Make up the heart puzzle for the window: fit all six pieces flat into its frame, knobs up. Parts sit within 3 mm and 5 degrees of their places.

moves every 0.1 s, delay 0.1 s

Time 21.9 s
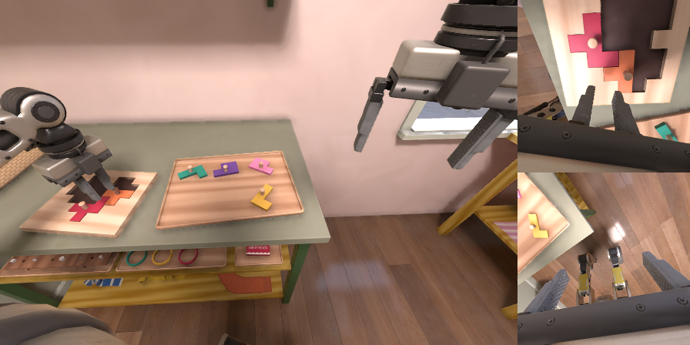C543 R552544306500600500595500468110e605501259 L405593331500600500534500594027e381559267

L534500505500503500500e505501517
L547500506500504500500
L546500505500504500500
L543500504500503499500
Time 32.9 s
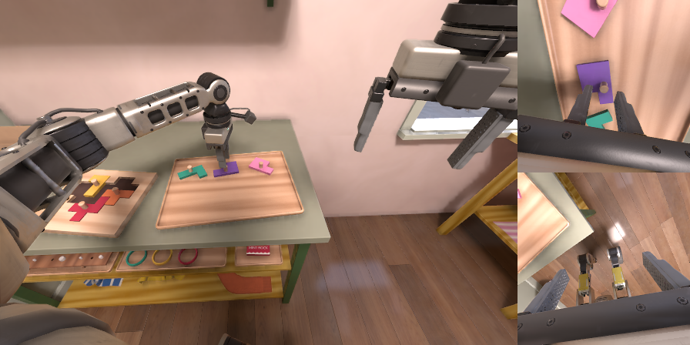C543 R552544306500600500595500468110e605501259 L474597367500600500490500401034e422549318

L500507500
L500514500
L500517500
L500514500
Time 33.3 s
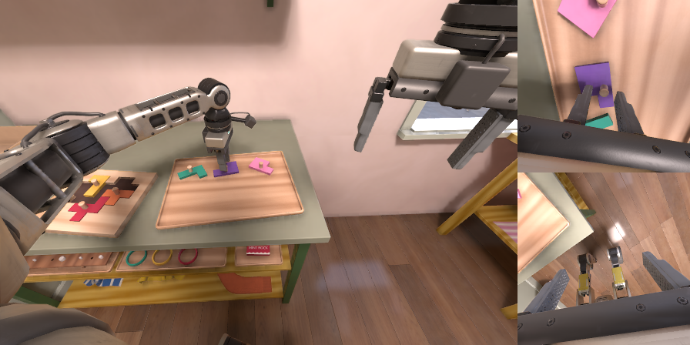C543 R552544306500600500595500468110e605501259 L474602367500600500490500401034e422550318

L500509500
L500505500500500500476
L500502500
hold
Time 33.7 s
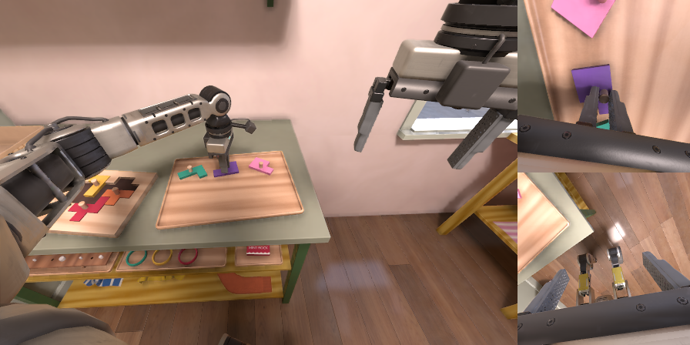C543 R552544306500600500595500468110e605501259 L474605367500600500490500401013e422552317

hold
L500499500
L500491500
L499481500501499500500
L493470498501495500500
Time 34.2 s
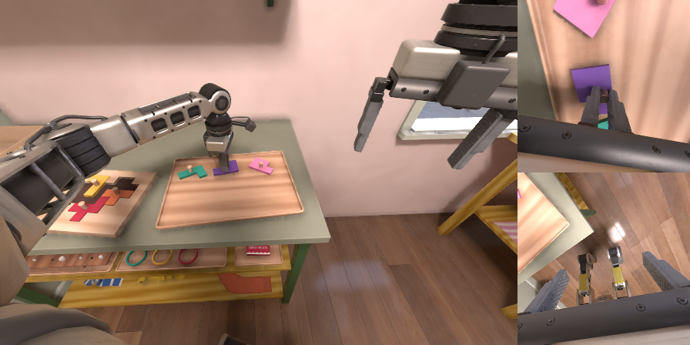C543 R552544306500600500595500468110e605501259 L474601367500600500490500400013e421550318

L485465496500490500500
L471470493500485499500
L457480490500482499500e464489483
L448490488500480499500e459489477
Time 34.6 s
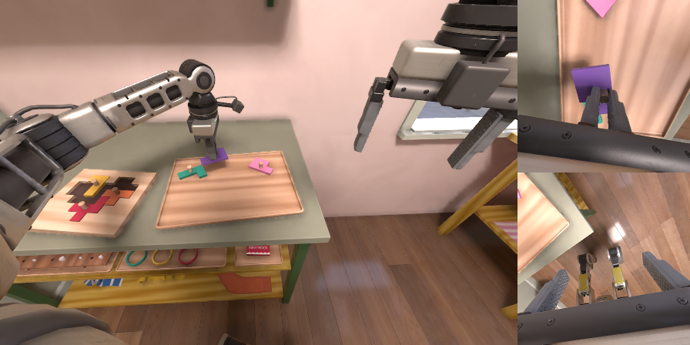C543 R552544306500600500595500468110e605501259 L462589364501600501511501401013e411545313

L446496488500480499500e460492473
L446500487500481499500
L446500487500481499500
L445500487500480499500
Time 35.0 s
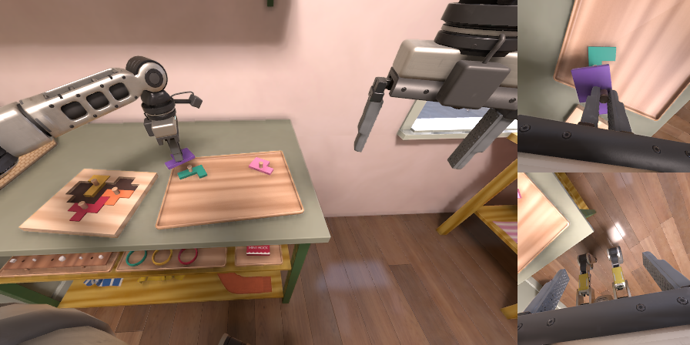C543 R552544306500600500595500468110e605501259 L438587359502600502540501408013e394542300

L445500487500480499500
L446500488500481500500
L446500488500481500500
L446500487500480499500
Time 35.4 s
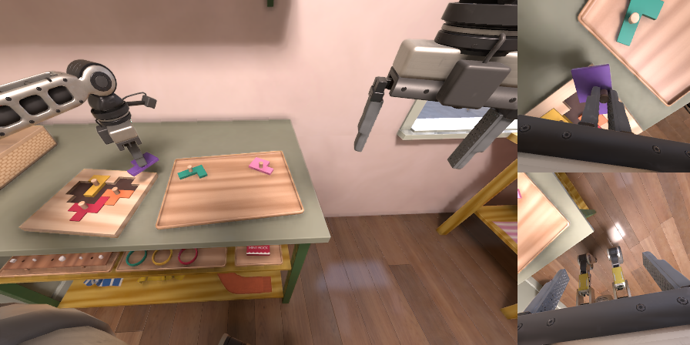C543 R552544306500600500595500468110e605501259 L414587353503600503565500424013e383537286

L445500487500481499500
L445500487500481499500
L447501487499481499500
L449505488500484499500
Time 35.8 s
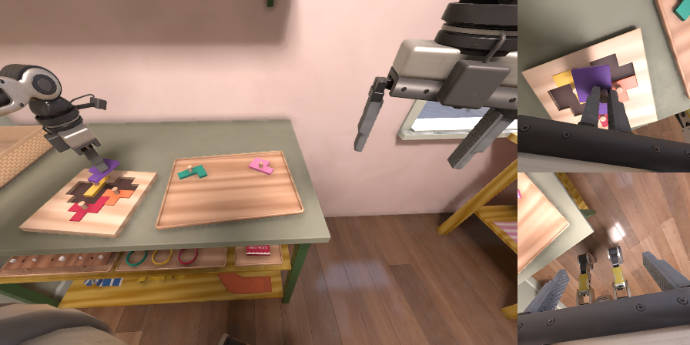C543 R552544306500600500595500468110e605501259 L391588347504600504584499446013e378531274

L454511489500488499500
L467518493500493499500
L482524496
L493522499501500500500
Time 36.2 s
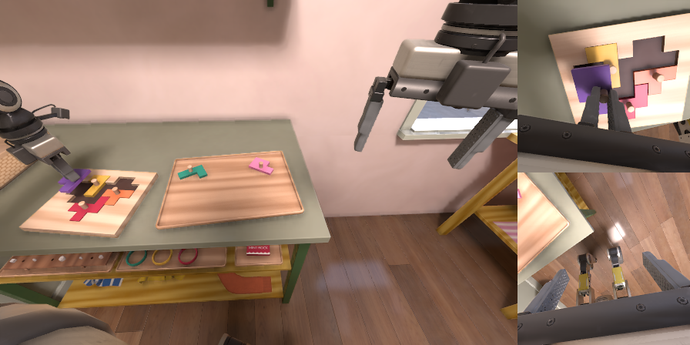C543 R552544306500600500595500468110e605501259 L376595344505600504590497457013e377529271

L498516500501500500500
L500508500
hold
hold
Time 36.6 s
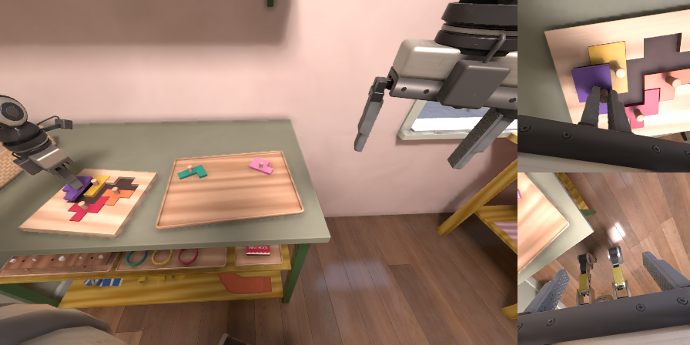C543 R552544306500600500595500468110e605501259 L375599344505600505590498457013e377529271

hold
L501503500
L501505500
L501505500
L500503500
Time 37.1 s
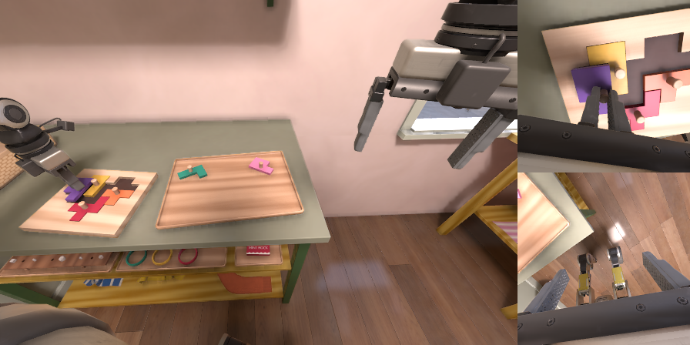C543 R552544306500600500595500468110e605501259 L376601344505600505590498457013e377529271

L499501499
L498501498
L499503499498500502500
L500504500497500503500
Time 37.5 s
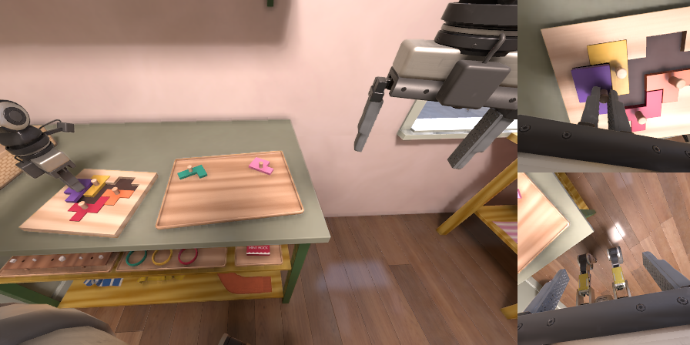C543 R552544306500600500595500468110e605501259 L375602344504600504590498457013e377530272

L501505500497500503500
L500505501497500503500
hold
hold
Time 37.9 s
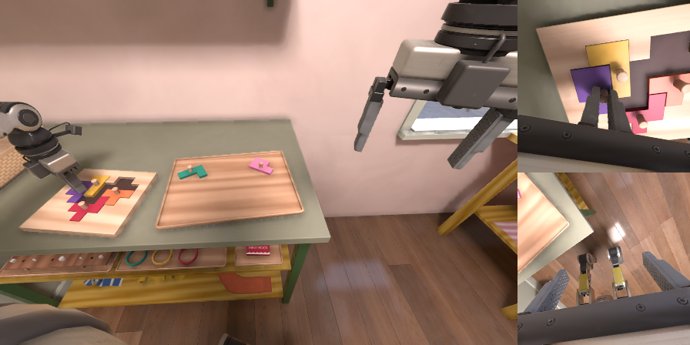C543 R552544306500600500595500468110e605501259 L375603344500600500590500457013e378531274

L500501500
hold
L500501500500500500514
hold
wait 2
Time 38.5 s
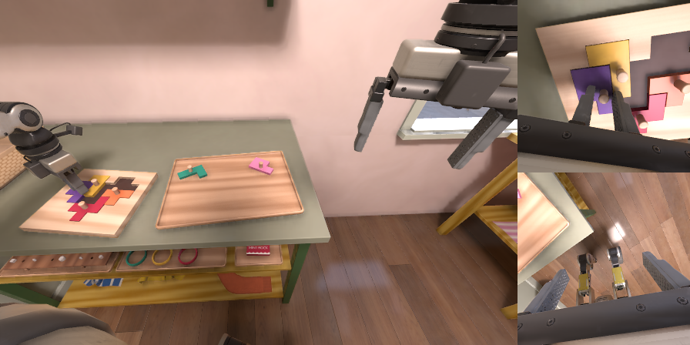C543 R552544306500600500595500468110e605501259 L375604344500600500590500457027e378531274

L500495500
L500486500
L506479501
L517476504
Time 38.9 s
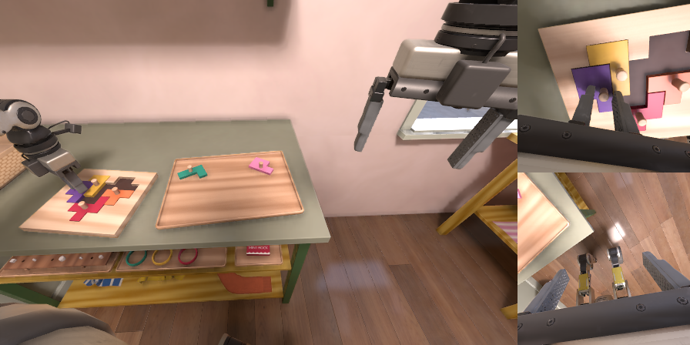C543 R552544306500600500595500468110e605501259 L376600344500600500590500457027e378530273

L531480507
L543489510500501500500
L550496511500501500507
L553499511
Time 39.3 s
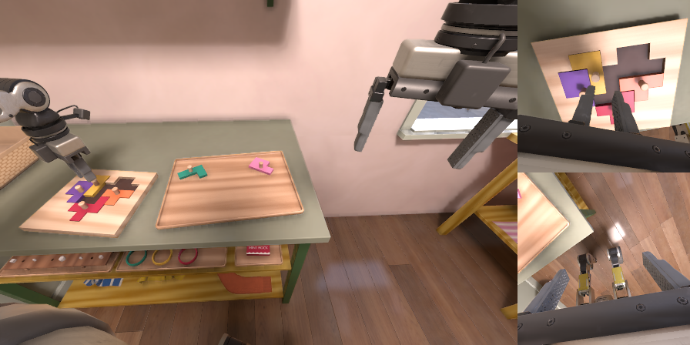C543 R552544306500600500595500468110e605501259 L390593347500600500590500456027e379533277

L553500511
L552500512
L552500512500501500500e514510526
L552500511
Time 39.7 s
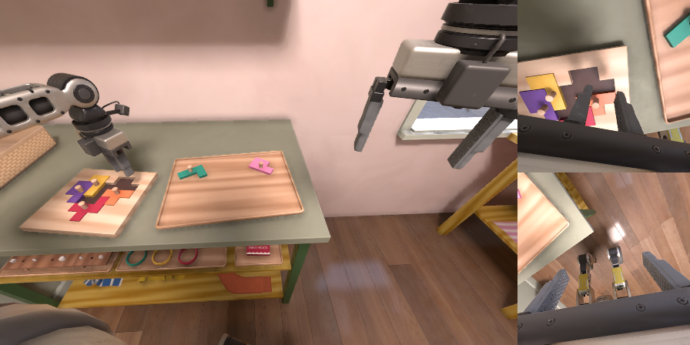C543 R552544306500600500595500468110e605501259 L413593352500600500590500456034e384538288

L552500511
L553501511
L552500512500501500500
L552500511
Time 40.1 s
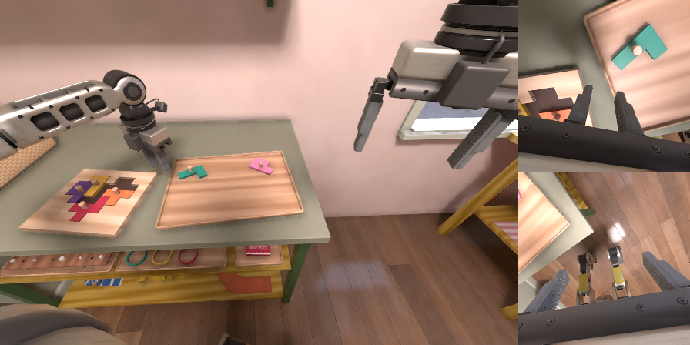C543 R552544306500600500595500468110e605501259 L437593357500600500589500455034e395544301

L552500511
L552500511500501499500
L552500512
L552500511
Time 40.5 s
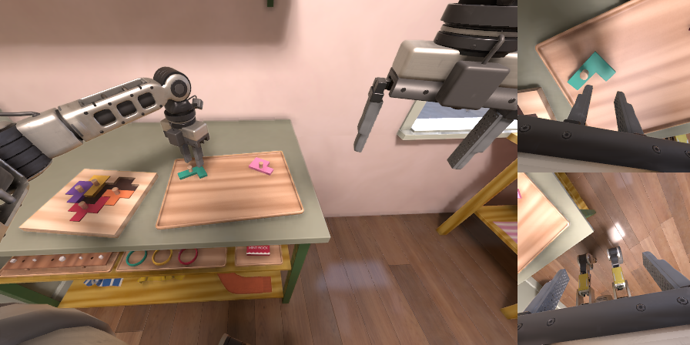C543 R552544306500600500595500468110e605501259 L459593362500600500589500454034e411547313

L552500511
L552500511501501500500e545498519
L551501511e546496516
L550501511
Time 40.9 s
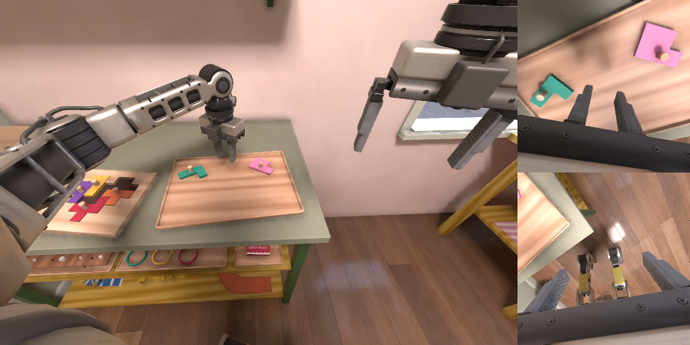C543 R552544306500600500595500468110e605501259 L482593367500600500588500453034e430547321

L544503510
L535505508500501500500
L524508505
L514510503
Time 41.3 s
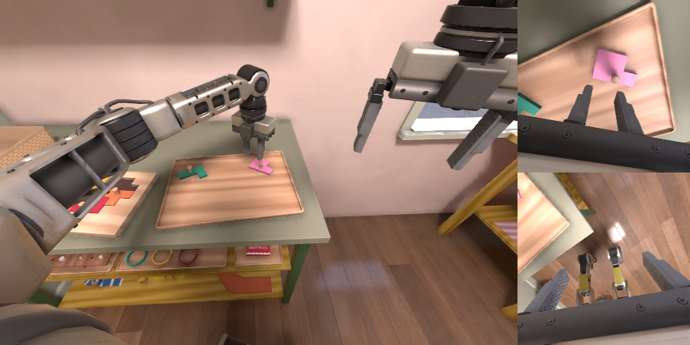C543 R552544306500600500595500468110e605501259 L500595370500600500588500453034e447547323

L506509501
L502504501
L501501500
hold
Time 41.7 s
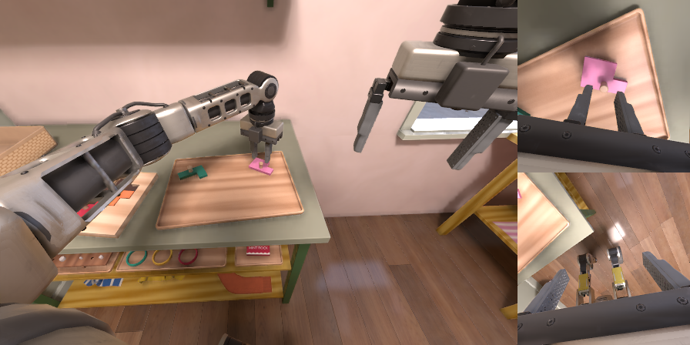C543 R552544306500600500595500468110e605501259 L502598371500600500588500453034e449548323

hold
L499507500
L500514500
L500516500
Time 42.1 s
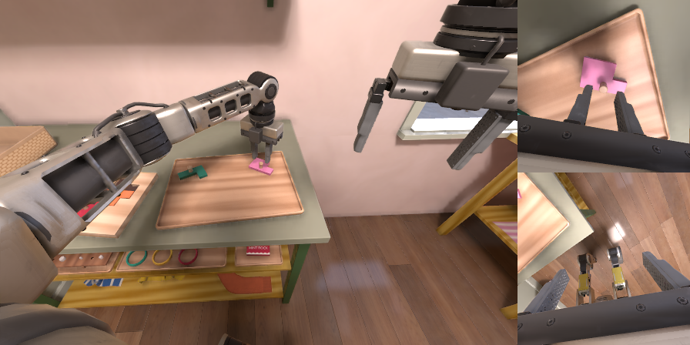C543 R552544306500600500595500468110e605501259 L502600371500600500588500453034e449549323

L500514500
L500509500
L500505500
hold
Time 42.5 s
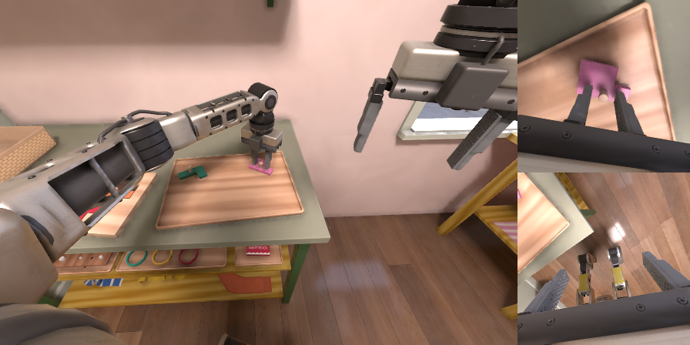C543 R552544306500600500595500468110e605501259 L503605371500600500588500452034e449551323

L500501500
L500500500500500500476
hold
hold
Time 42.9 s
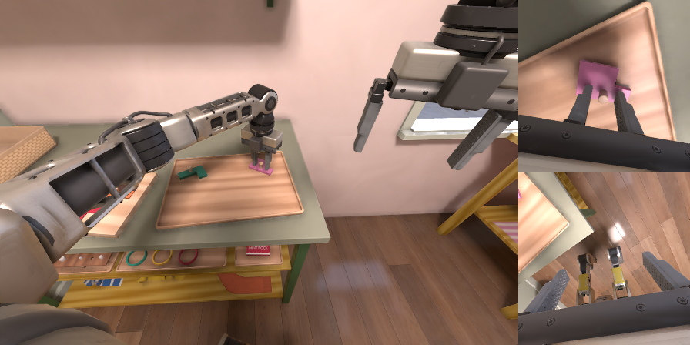C543 R552544306500600500595500468110e605501259 L502605371500600500588500452015e449551323

hold
L500499500
L499491500
L498481500
L492473498501498500500
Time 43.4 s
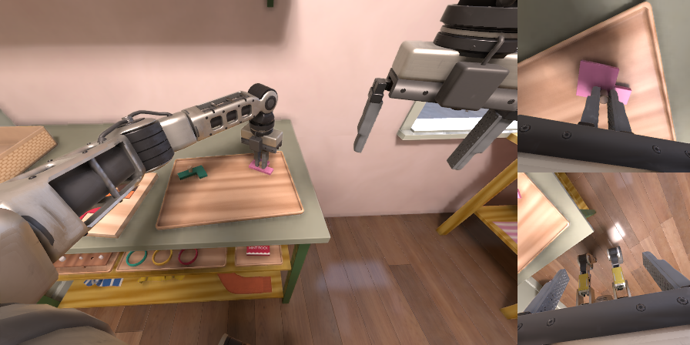C543 R552544306500600500595500468110e605501259 L502602371500600500588500452013e448550323

L483470496501497500500
L467475493501496500500e464491499
L455485490501495500500e452495494
L448494488501494500500e448499489
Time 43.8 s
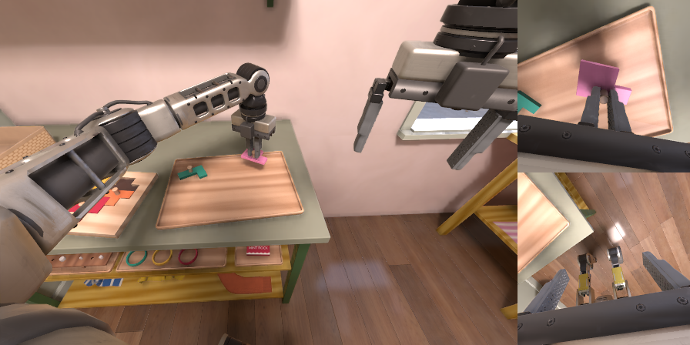C543 R552544306500600500595500468110e605502259 L492591369500600502590501457013e433546322

L447498487500494500500
L447500487500494500500
L448500488501494500500
L448500488501494500500
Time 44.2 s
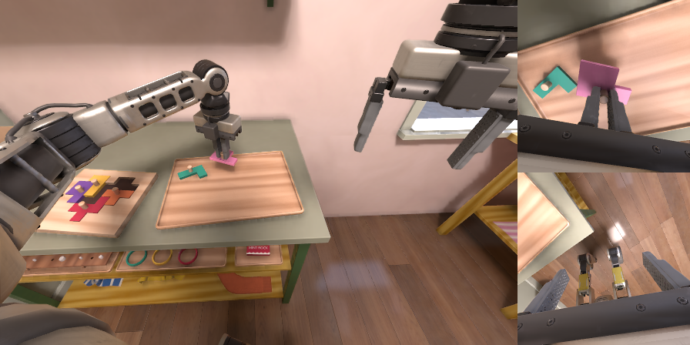C543 R552544306500600500595500468110e605501259 L469590363500600504594501466013e412547314

L447500488501494500500
L447500488501494500500
L447500488501494500500
L447500488501494501500
